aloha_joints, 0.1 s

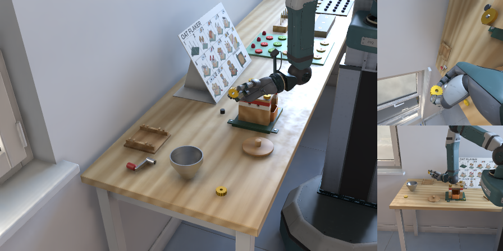R joints 41 60 125 -85 143, 486 -360 217, 89 -30 34, 5 -68 -73, 14, tips 15 26 124, 15 65 126, 7 45 63. Torso joints 756. Base. Camera 1567 47 849, -74 -39 -54, -44 90 -5
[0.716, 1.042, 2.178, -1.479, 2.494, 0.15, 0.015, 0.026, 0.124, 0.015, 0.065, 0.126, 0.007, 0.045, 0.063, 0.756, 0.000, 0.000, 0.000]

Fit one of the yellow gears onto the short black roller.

[0.721, 1.038, 2.185, -1.484, 2.494, 0.00, 0.015, 0.034, 0.122, 0.016, 0.057, 0.123, 0.007, 0.045, 0.063, 0.756, -0.007, 0.000, 0.000]
